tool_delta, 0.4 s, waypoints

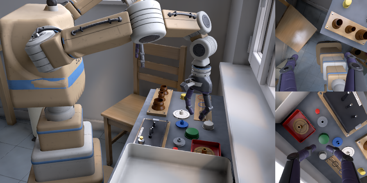R 205 450 761, 1 100 0, -58 1 81, 27, tips 0 -22 146, 0 21 146. L 9 389 1166, 0 100 0, 19 0 -98, 126, tips 0 75 146, 0 -74 147. Base. Camera 1311, 0 43 90, 100 0 0

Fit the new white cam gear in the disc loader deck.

R430634535499500542501t500499500i500501500 L500499500500500500500 B500500500
